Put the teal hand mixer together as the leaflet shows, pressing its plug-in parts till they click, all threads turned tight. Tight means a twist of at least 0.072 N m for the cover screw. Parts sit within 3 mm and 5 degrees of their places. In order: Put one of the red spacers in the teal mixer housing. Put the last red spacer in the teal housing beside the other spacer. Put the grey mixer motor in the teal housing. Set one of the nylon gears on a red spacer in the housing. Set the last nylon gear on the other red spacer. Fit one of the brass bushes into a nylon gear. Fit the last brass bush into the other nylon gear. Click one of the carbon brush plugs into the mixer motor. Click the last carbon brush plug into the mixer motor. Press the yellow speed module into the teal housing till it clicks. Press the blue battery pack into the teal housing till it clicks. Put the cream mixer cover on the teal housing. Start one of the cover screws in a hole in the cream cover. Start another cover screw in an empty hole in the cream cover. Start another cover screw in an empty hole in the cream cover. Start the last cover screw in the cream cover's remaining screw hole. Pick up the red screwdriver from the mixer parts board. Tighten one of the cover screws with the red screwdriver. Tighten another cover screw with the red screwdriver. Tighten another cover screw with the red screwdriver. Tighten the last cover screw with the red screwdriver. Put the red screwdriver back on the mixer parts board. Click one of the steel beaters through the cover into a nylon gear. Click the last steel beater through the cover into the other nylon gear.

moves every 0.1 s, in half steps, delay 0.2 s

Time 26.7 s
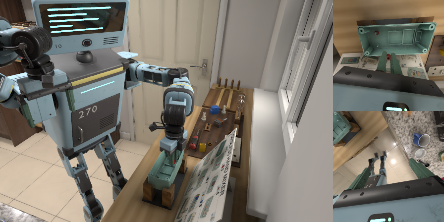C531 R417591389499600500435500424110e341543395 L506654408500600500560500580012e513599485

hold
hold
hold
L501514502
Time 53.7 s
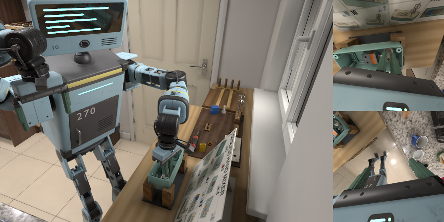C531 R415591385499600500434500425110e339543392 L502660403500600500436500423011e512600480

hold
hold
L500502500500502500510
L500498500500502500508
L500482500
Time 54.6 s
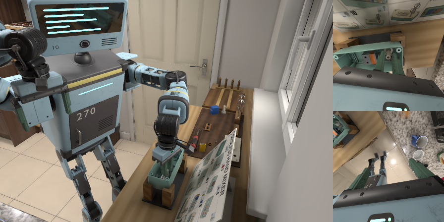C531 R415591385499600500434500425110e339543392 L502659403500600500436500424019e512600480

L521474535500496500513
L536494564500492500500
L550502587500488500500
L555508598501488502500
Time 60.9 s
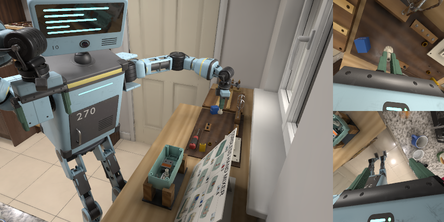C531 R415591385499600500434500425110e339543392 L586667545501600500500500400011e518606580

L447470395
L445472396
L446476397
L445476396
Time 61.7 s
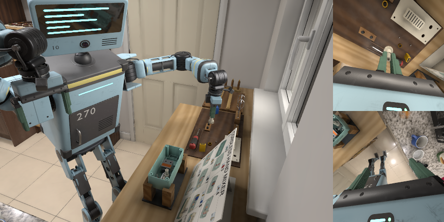C531 R415591385499600500434500425110e339543392 L562654499500600500500500400011e525602566

L440482399
L437480398
L438482400
L436482400e504478411
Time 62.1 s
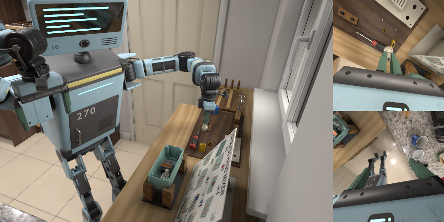C531 R415591385499600500434500425110e339543392 L548649473500600500500500400011e530597550

L435484403
L433484403
L429486405
L428488407
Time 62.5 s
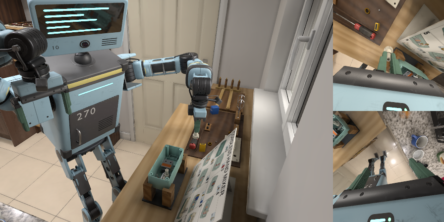C531 R415591385499600500434500425110e339543392 L536646454500600501500501400011e531593531

L426490408
L424492408
L421496411e461490407
L419500414e454490410
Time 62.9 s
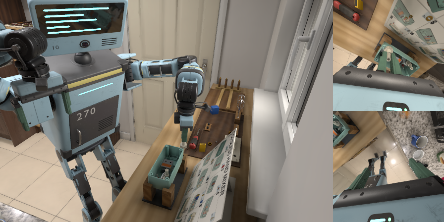C531 R415591385499600500434500425110e339543392 L518643431500600501500501400011e527591510

L417506419
L420514428
L441526449
L463528469
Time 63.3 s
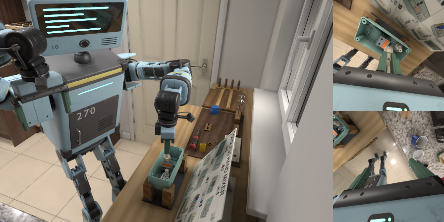C531 R415591385499600500434500425110e339543392 L502643414500600501500501400011e517590489

L484520488
L495506497
hold
hold
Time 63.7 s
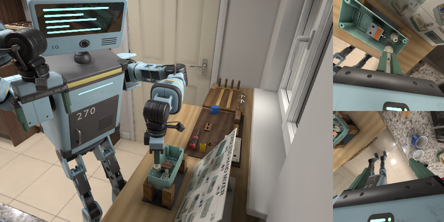C531 R415591385499600500434500425110e339543392 L493648406500600500500500400011e512592481

L501512502
L501526502499500498500
L501532502
L500528500
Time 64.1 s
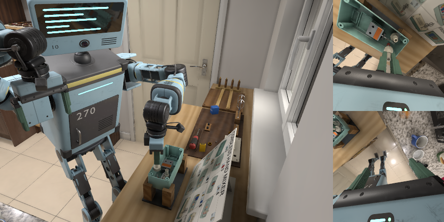C531 R415591385499600500434500425110e339543392 L493650406500600500500500400011e512593481

L500522500
L500516500
L500514500
L500512500
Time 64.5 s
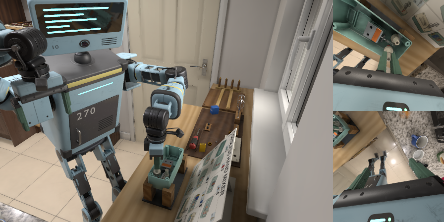C531 R415591385499600500434500425110e339543392 L493656407500600500500500400011e513596481

hold
L500502500
hold
hold
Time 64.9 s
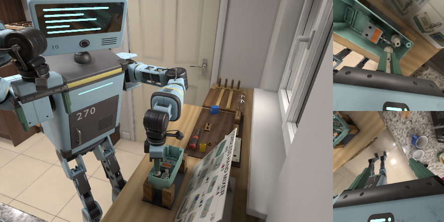C531 R415591385499600500434500425110e339543392 L493658407500600500500500400011e513597481

L500516500
L500528500
L500522500
hold
hold
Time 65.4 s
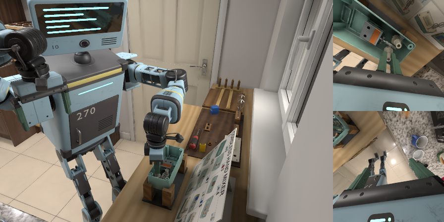C531 R415591385499600500434500425110e339543392 L493661407500600500500500400011e513599481

hold
L500502500500500500510
L500498500500500500508
L500484500
L500466500
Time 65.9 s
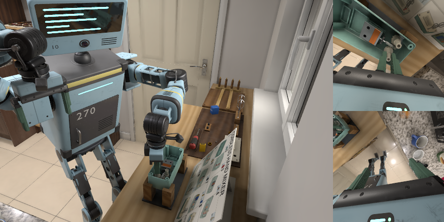C531 R415591385499600500434500425110e339543392 L493661407501600500500500400012e513599481

L500444500
L502434501
L512450513500502500500
L527476527501504498519
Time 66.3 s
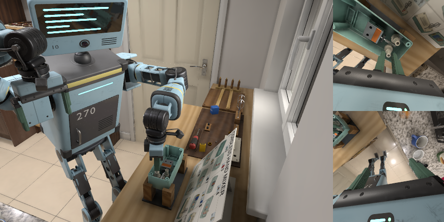C531 R415591385499600500434500425110e339543392 L493654407501600500500500400019e513595481

L549498550501504498500
L567512567501506496500
L576520579500508494500
L578524583500508494500
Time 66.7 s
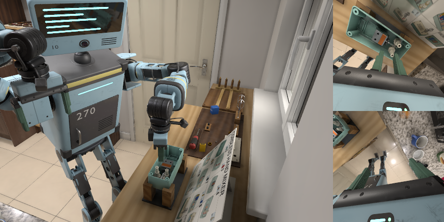C531 R415591385499600500434500425110e339543392 L499648413502600500498500400034e517592487

L580524582501508496500e540506588
L579526580501508496500e533506588
L579526580500508494500e528510590
L577526581498508494500e521514590
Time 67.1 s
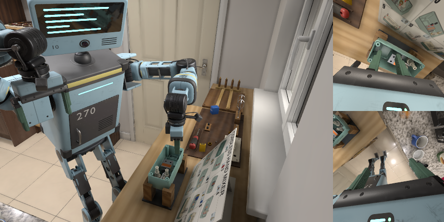C531 R415591385499600500434500425110e339543392 L516652430506600500492500400038e526593506

L578526583498506494500e515514590
L578528583500506494500
L579528580500508494500
L579530580501508496500
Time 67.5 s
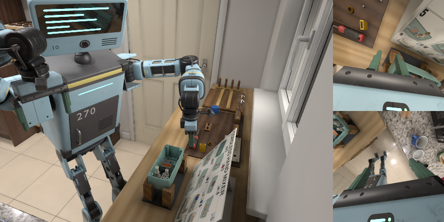C531 R415591385499600500434500425110e339543392 L533658448511599498486499401038e531596526

L579528580500508494500
L577528581498508494500
L577530581498508494500e489512568
L578530578498508494500e488510558
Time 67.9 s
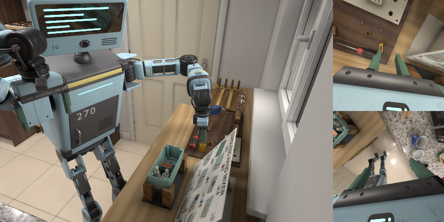C531 R415591385499600500434500425110e339543392 L548664464514599497481500402038e531600544

L578528578498508494500e487512554
L577532581500508494500
L577532581498508492500
L576530579498506492500
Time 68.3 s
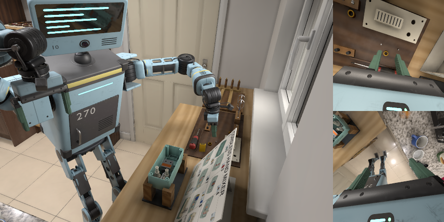C531 R415591385499600500434500425110e339543392 L567671484518598495474500403038e529603557

L576532577498506494500
L570532571498508494500
L554528554
L537522539499504496500
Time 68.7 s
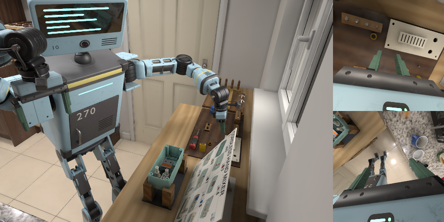C531 R415591385499600500434500425110e339543392 L584678502523597493469500405038e526607565

L518510518
hold
L500500500
hold
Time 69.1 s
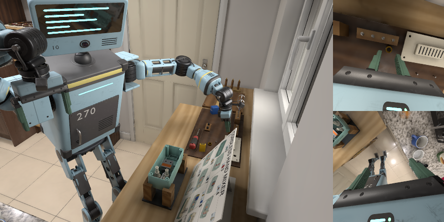C531 R415591385499600500434500425110e339543392 L592683511525597491466500406038e525609567

hold
hold
L507512496501498502500
L513524494e509502476
L511532495
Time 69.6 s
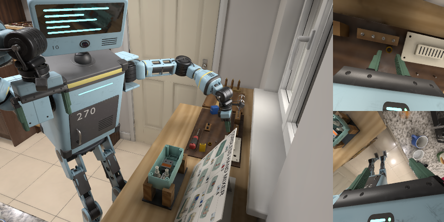C531 R415591385499600500434500425110e339543392 L592683511525596491466500406038e525609567

L506528498
L500518500
hold
L500504500500500500462
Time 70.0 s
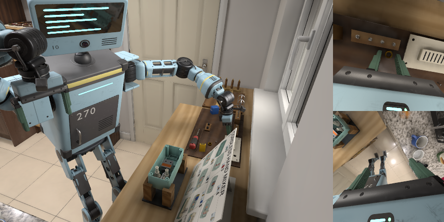C531 R415591385499600500434500425110e339543392 L594689510524597491467500406038e526611563

hold
hold
hold
hold
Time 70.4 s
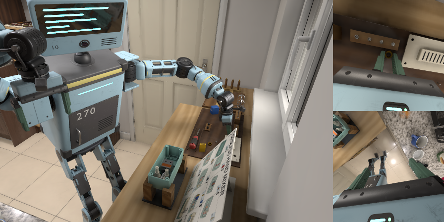C531 R415591385499600500434500425110e339543392 L594689509524597491466499406021e526611563

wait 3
L498488501
L494472494502502499500
L474456468500504500500
L453452448500506500500
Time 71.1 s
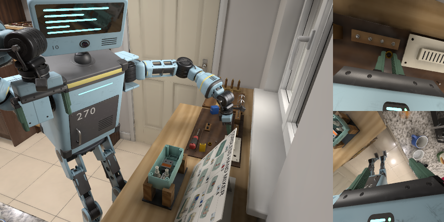C531 R416591385499600500434500425110e339543392 L594687510524597491466500406018e526611563

L438452429500506500500
L431454419501508502500
L428458415501508502500e509478474
L426462416500508500500e511478467
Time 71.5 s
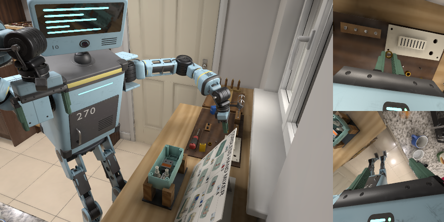C531 R415591385499600500434500425110e339543392 L583677497524597490462500407018e526607564

L424464415500508500500e511482461
L424466415501508502500e513484452
L426466414500508500500e513482446
L424470417500508500500e511484440
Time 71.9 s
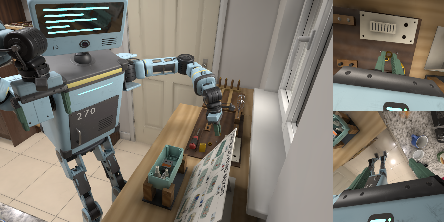C531 R415591385499600500434500425110e339543392 L569670481524597489457500410018e528603557

L426466414500508500500e509482434
L426468414501508502500e507480427
L424474415501508502500e503482422
L425468412498508501500e498482419
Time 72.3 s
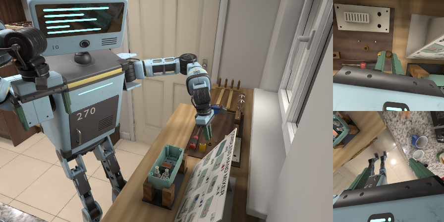C531 R415591385499600500434500425110e339543392 L550661459523597488451501413018e531599544

L423470413498508501500e493480414
L421474413500508500500e488482412
L423472413500510500500e483482409
L423476413500510500500e476484409
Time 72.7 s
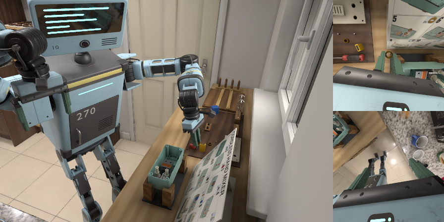C531 R415591385499600500434500425110e339543392 L534655440521597486446500416018e531595526

L423474413498508501500e470484409
L425472412498508501500
L424480417500508500500
L429480419499508498500
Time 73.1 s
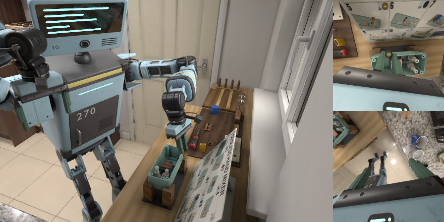C531 R415591385499600500434500425110e339543392 L519650423521597485441500419018e526591506

L443488436
L460496458498504501500
L481500479
hold
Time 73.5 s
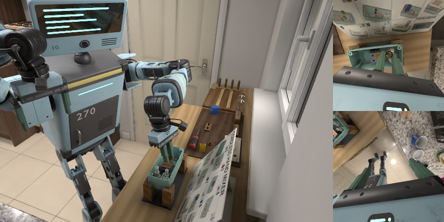C531 R415591385499600500434500425110e339543392 L503646405520597484437501422018e517590488

hold
hold
L500514500
L500530500502500499500
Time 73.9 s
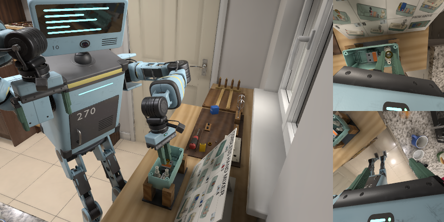C531 R415591385499600500434500425110e339543392 L502646403520597483436500423018e515590486

L500536500
L502534499
L500530500
L501526502
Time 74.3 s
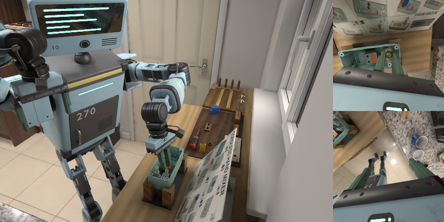C531 R415591385499600500434500425110e339543392 L502652403520597484436500423018e515593485

L501516502
hold
L500506500
hold
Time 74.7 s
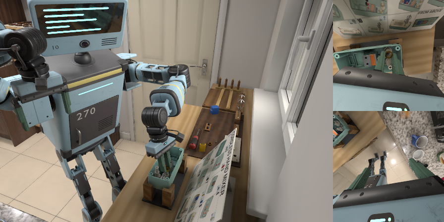C531 R415591385499600500434500425110e339543392 L502656403520597484436500423018e516595485

hold
L500498500
L500490500
L500488500
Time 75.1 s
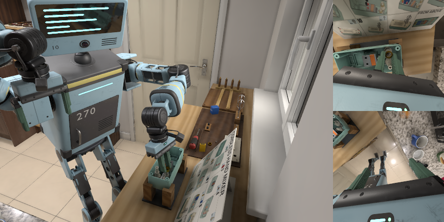C531 R415591385499600500434500425110e339543392 L502656403520597484436500423018e516595485

hold
hold
hold
L500502500
L499504502
